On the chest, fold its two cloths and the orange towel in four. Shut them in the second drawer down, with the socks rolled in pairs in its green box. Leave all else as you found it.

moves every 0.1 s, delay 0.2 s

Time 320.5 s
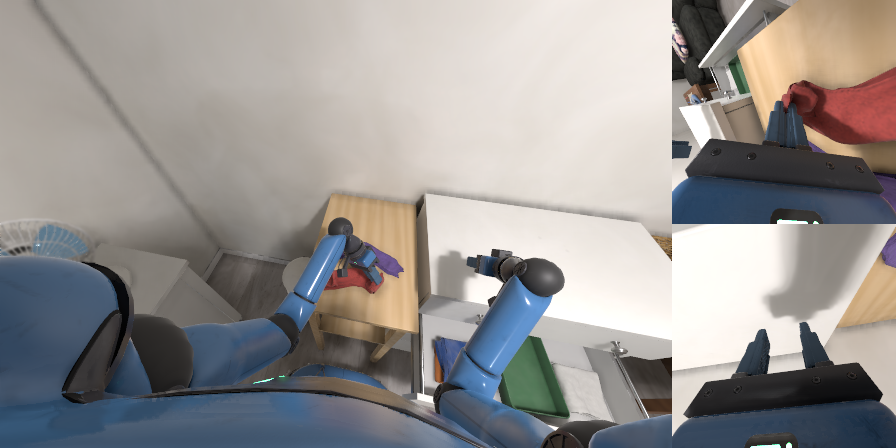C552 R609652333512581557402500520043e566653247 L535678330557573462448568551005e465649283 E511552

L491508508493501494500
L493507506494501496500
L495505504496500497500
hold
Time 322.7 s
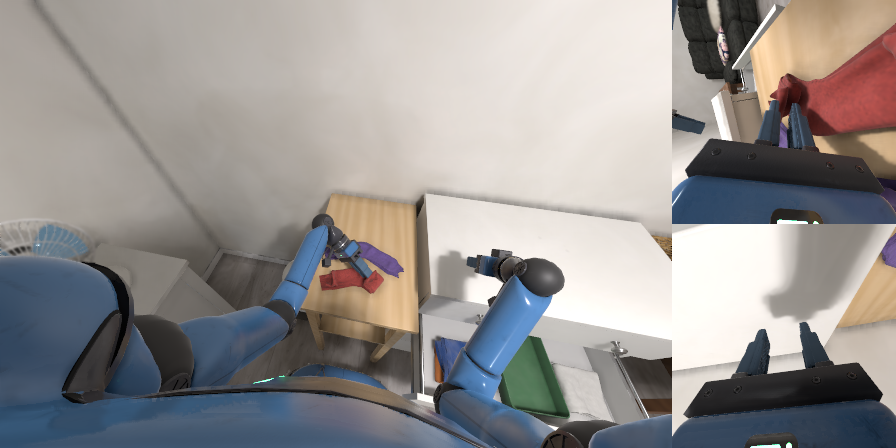C552 R609652333512581557402500520043e566653247 L528679336566558451459581541016e463647290 E511552

L498494502506499505506
L500494500509498508500
L501493500512497510504
L501493499513497510500
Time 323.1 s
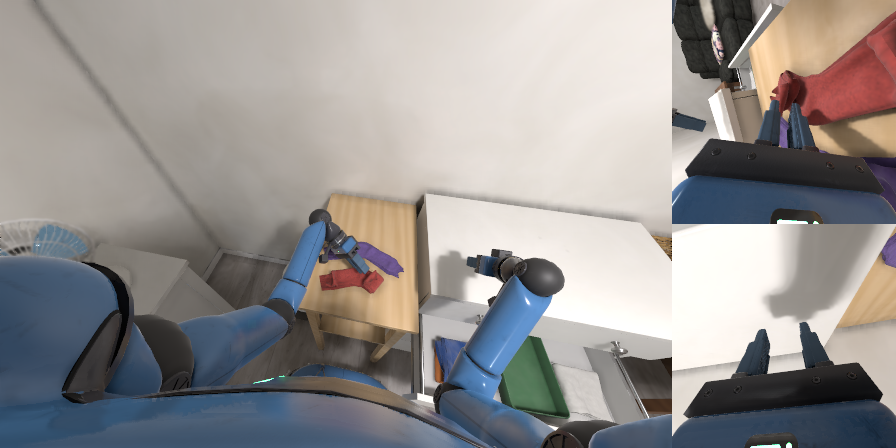C552 R609652333512581557402500520043e566653247 L526676338564562454456578544021e463647290 E511552

L501494499513497510504
L502496498513497511500
L502498498513497511503
L503500498512496511500
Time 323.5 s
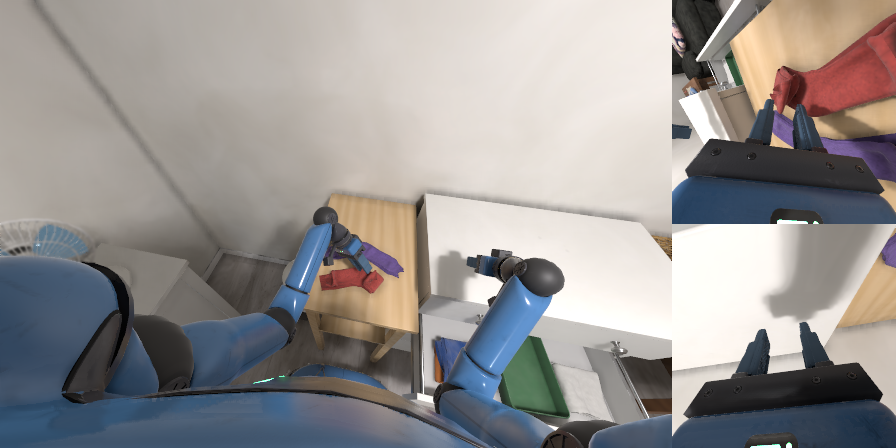C552 R609652333512581557402500520043e566653247 L526673338554579471443560555029e464649285 E511552

L504501497511495511500
L505501495511495511500
L506501494511494512505
L508502493511494512500
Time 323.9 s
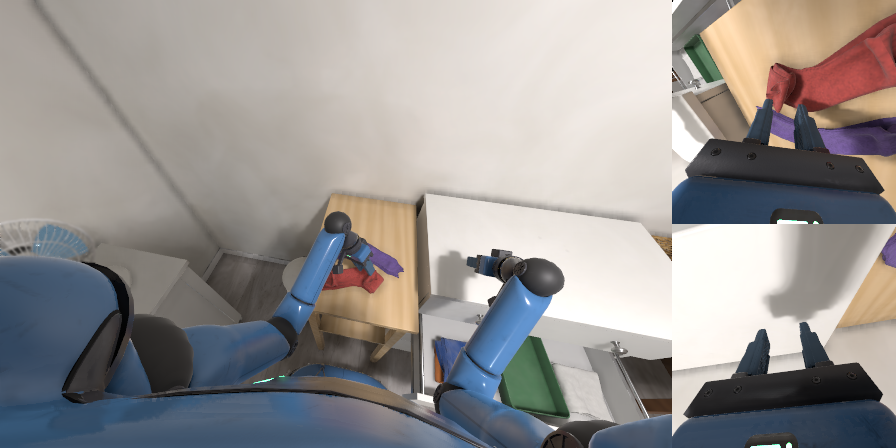C552 R609652333512581557402500520043e566653247 L527673337541591490430538561032e466650279 E511552

L509502492510494511500
L508501493508495509500
L506500495506497506500
L503500497504499503500
